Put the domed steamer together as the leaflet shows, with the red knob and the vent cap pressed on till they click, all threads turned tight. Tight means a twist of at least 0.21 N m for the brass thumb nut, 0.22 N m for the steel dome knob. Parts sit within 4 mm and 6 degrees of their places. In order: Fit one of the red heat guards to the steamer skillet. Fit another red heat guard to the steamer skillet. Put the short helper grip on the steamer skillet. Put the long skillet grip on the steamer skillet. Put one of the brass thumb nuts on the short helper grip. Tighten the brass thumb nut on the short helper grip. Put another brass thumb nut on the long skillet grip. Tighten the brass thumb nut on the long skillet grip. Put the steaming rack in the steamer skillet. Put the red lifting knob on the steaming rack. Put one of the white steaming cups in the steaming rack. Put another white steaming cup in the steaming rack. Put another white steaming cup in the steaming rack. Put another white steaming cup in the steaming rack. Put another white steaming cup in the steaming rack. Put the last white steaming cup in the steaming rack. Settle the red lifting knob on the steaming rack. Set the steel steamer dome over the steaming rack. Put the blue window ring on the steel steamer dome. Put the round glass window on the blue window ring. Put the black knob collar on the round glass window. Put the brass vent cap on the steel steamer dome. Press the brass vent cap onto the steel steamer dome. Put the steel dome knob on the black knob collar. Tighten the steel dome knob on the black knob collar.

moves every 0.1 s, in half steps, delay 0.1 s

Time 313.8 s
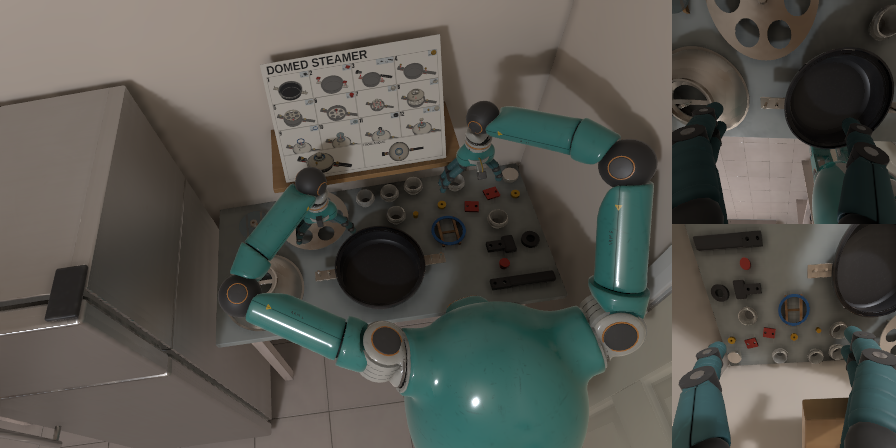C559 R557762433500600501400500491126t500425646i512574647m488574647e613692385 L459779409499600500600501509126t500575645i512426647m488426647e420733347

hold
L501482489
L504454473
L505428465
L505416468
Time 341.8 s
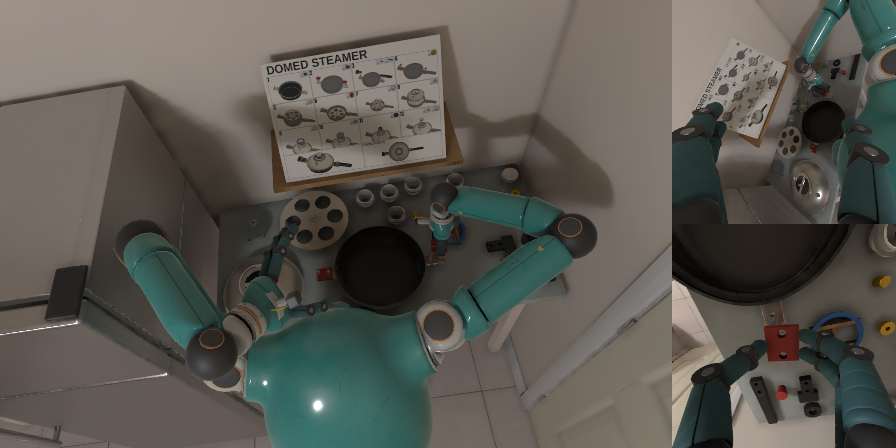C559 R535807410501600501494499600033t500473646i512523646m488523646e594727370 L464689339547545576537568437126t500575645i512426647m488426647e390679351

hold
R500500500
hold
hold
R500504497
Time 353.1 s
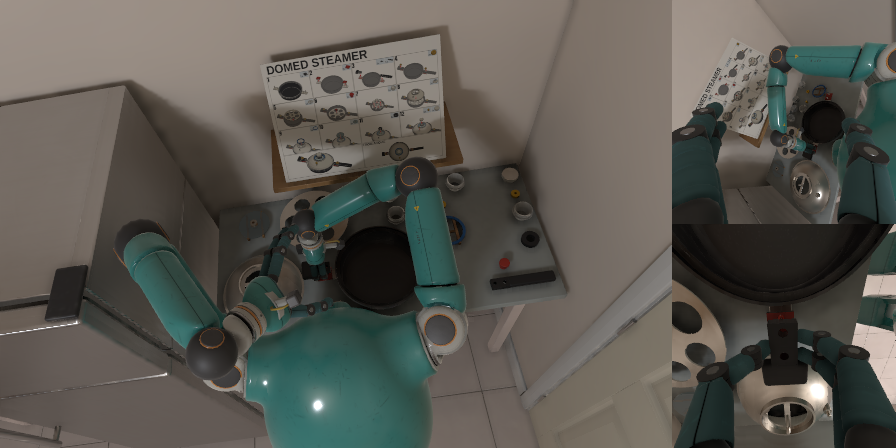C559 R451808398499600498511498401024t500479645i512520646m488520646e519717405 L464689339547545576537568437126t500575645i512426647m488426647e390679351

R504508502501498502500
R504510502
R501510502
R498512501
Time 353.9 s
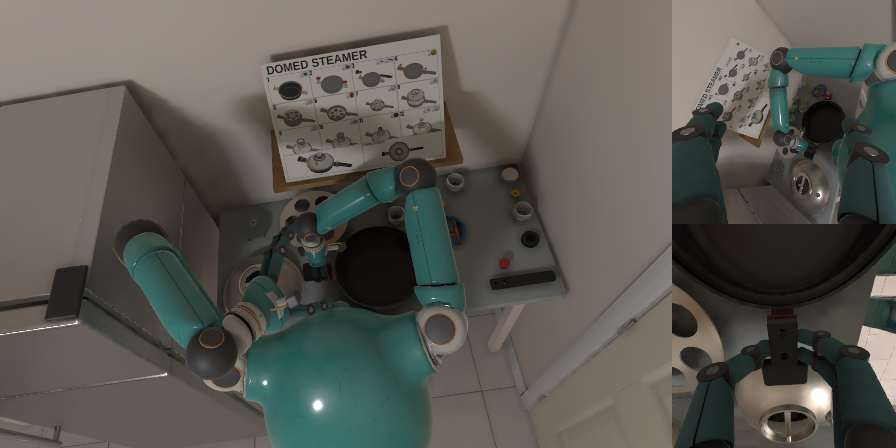C559 R451812399498600499512499401024t500479645i512520646m488520646e518719406 L464689339547545576537568437126t500575645i512426647m488426647e390679351

R500512500
R500512500
R500510500
R500510500
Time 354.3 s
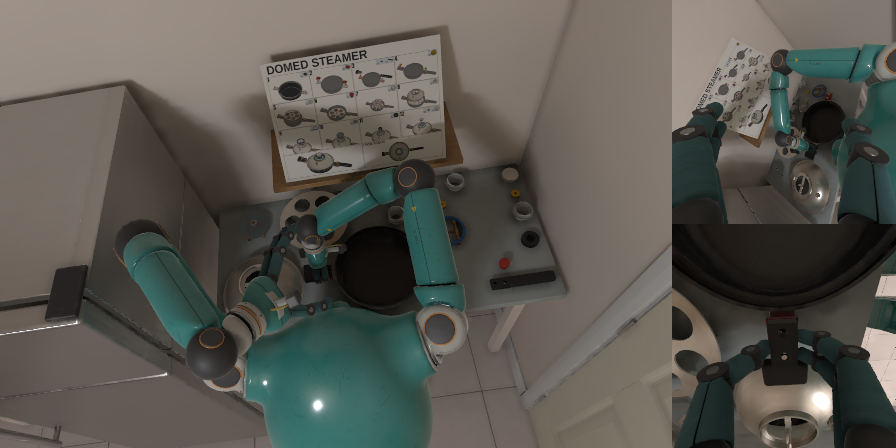C559 R451814399498600499512499401024t500479645i512520646m488520646e518721406 L464689339547545576537568437126t500575645i512426647m488426647e390679351

R500512500
R500510500
hold
R500500500
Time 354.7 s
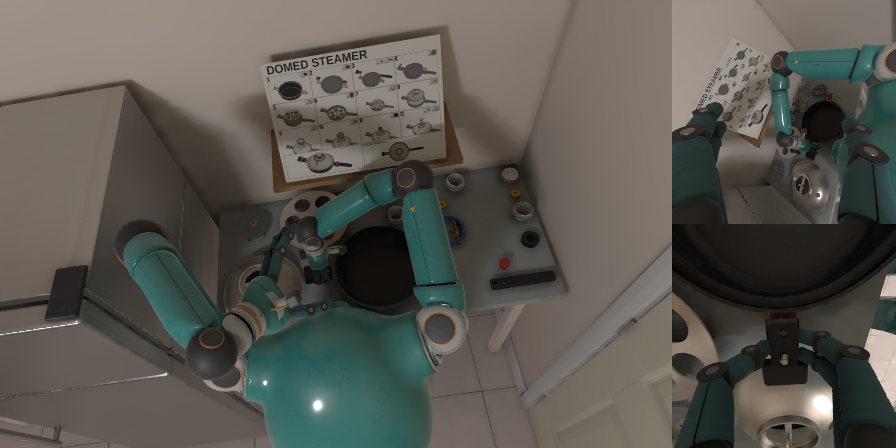C559 R451816399498600499512499401024t500479645i512520646m488520646e517722407 L464689339547545576537568437126t500575645i512426647m488426647e390679351

hold
hold
Rt500522491i500481493m500481493
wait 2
Rt500513496i500489497m500489497
R502498499t500501500i500499500m500499500
R502496499t500499500i500501500m500501500
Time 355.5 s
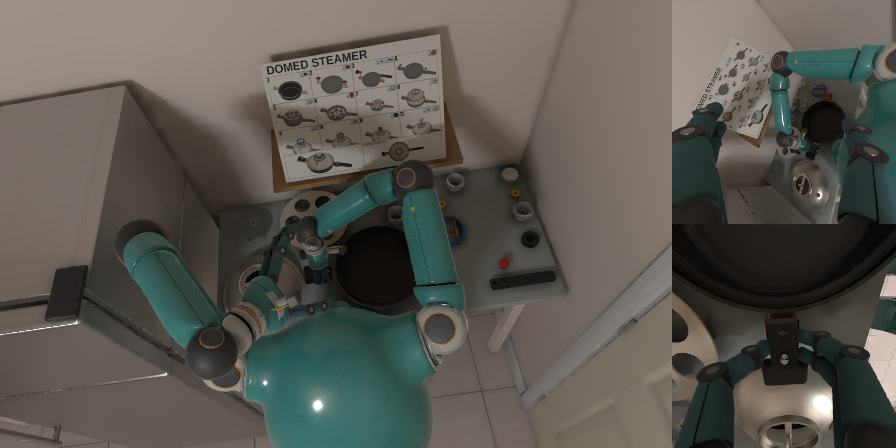C559 R451816399498600499512499401026t500477646i512521647m488521647e517721407 L464689339547545576537568437126t500575645i512426647m488426647e390679351

R506490501500498500500t500498500i500503500m500503500
R524464501500488500500t500497499i500504499m500504499
R548444500500474500500t500493500i500507500m500507500
R584458496500454500500t500491500i500509500m500509500
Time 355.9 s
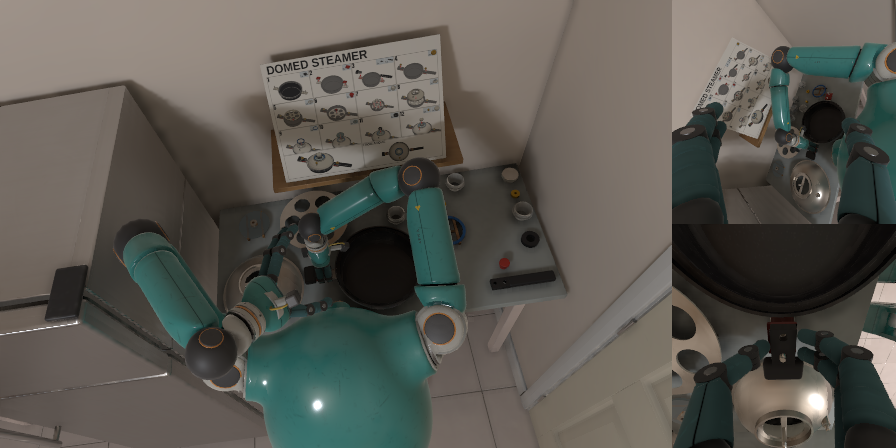C559 R457809399498600499521499402033t500474645i512524646m488524646e525718406 L464689339547544576537568437126t500575645i512426647m488426647e390679351

R612484495499438498500t500494500i500507500
R624502495499432498500m500504500
R624506495499430498500t500499500e622510476
R621506495499430498500e622508464
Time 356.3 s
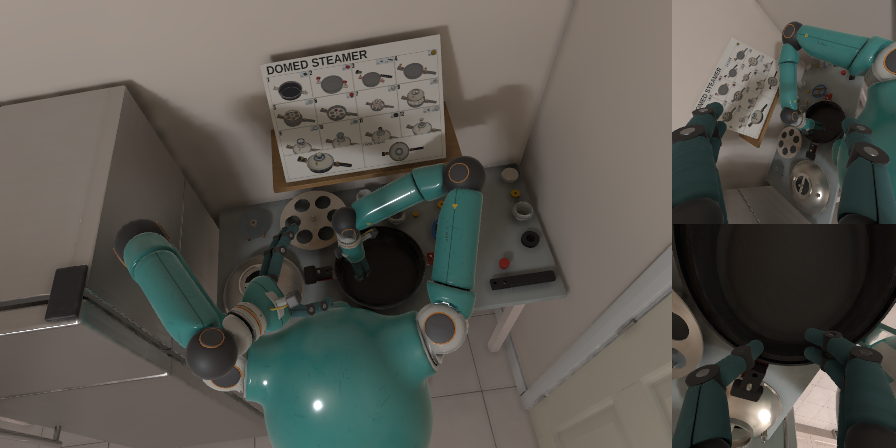C559 R483808397500600498565499424046t500468645i512531646m488531647e551719402 L464689339547545576537568437126t500575645i512426647m488426647e390679351

R623506496500430500500e624512450
R624508495500432500500e621518436
R623508494499432498500
R624504495500430500500
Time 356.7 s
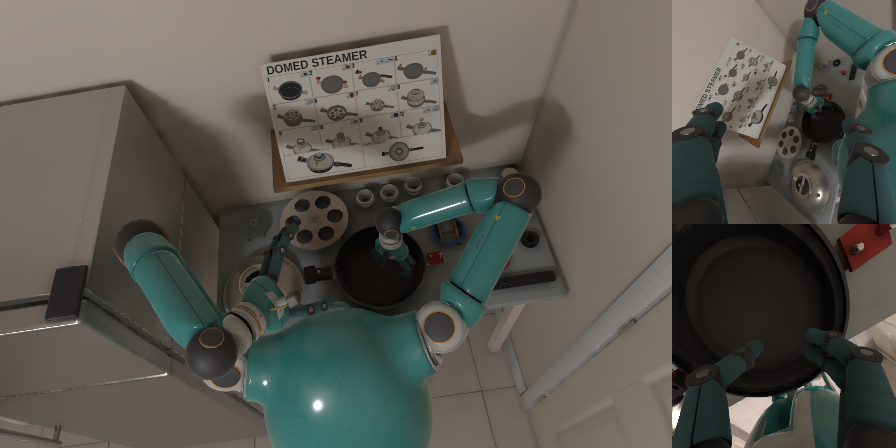C559 R510809396501600499594499467046t500468646i512531646m488531647e578722388 L464689339547544576537568437126t500575645i512426647m488426647e390679351

R624506495500430500500
R623506494500430500500
R624506495500428500500
R624506495500428500500
